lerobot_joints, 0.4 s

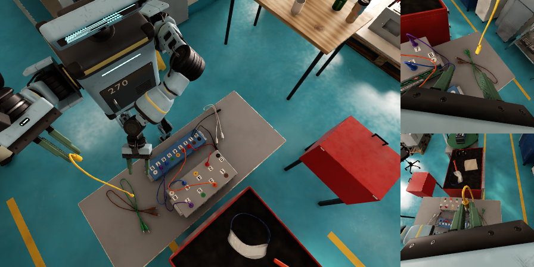R joints 133 47 -64 94 92 -102 34, 444 -260 685, 68 18 -71, 27 -96 1, 11. L joints 119 -10 -119 98 -129 44 -85, 423 -194 250, 54 -47 -70, -66 -75 0, 59. Torso joints 514. Base. Camera 734 -133 1149, -29 26 -92, 63 77 2
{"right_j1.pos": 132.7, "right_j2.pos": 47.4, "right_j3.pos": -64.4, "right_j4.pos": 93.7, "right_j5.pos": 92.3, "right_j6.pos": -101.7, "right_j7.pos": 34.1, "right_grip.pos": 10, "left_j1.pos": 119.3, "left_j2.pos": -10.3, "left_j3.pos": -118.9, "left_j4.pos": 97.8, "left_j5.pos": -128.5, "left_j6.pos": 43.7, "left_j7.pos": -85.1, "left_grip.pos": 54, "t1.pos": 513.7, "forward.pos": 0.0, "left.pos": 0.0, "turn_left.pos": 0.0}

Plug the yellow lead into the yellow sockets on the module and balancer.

{"right_j1.pos": 135.8, "right_j2.pos": 44.5, "right_j3.pos": -64.9, "right_j4.pos": 88.1, "right_j5.pos": 92.3, "right_j6.pos": -103.6, "right_j7.pos": 31.9, "right_grip.pos": 0, "left_j1.pos": 120.3, "left_j2.pos": -10.9, "left_j3.pos": -119.5, "left_j4.pos": 97.4, "left_j5.pos": -127.8, "left_j6.pos": 42.6, "left_j7.pos": -84.8, "left_grip.pos": 54, "t1.pos": 513.2, "forward.pos": 0.1, "left.pos": 0.0, "turn_left.pos": 0.0}
